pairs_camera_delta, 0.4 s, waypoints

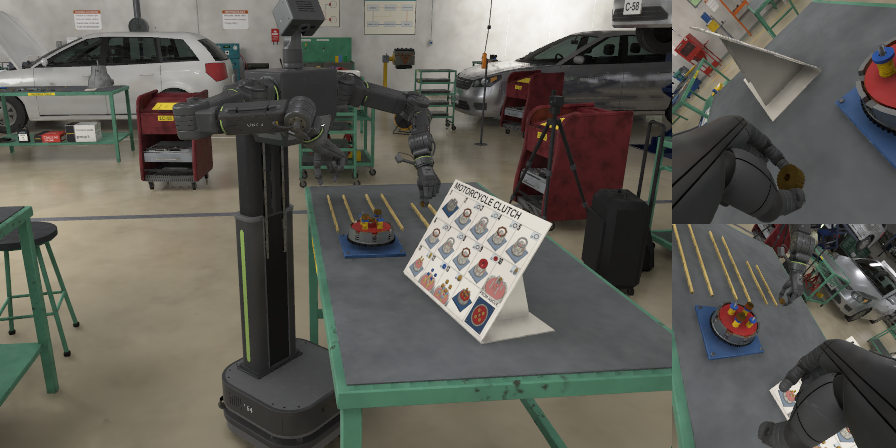R -21 -115 1535, 0 95 31, 76 -20 62, 21, tips 13 16 104, 13 62 105, 5 36 62, -9 33 56, -18 33 49. L 287 -69 1927, 0 95 31, -20 -31 93, 10, tips 13 -25 104, 12 -56 105, 6 -38 53, -8 -36 47, -18 -35 43. Base. Camera 1504, 0 -95 -31

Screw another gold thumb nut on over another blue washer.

R: position x=+0 y=+0 z=+0 rotation rx=+0.1 ry=+0.0 rz=+0.0 thumb thumb_x=+0 thumb_y=+0 thumb_z=+0 index index_x=+0 index_y=+0 index_z=+0 middle middle_x=+0 middle_y=+0 middle_z=+0 ring ring_x=+0 ring_y=+0 ring_z=+0 little little_x=+0 little_y=+0 little_z=+0 | L: position x=-112 y=+6 z=-76 rotation rx=+0.0 ry=+22.3 rz=+7.3 grip=-10 thumb thumb_x=+1 thumb_y=-16 thumb_z=-5 index index_x=+2 index_y=+16 index_z=-5 middle middle_x=+0 middle_y=+0 middle_z=+0 ring ring_x=+0 ring_y=+0 ring_z=+0 little little_x=+0 little_y=+0 little_z=+0 | base forward=+0 left=+0 turn_left=+0.0
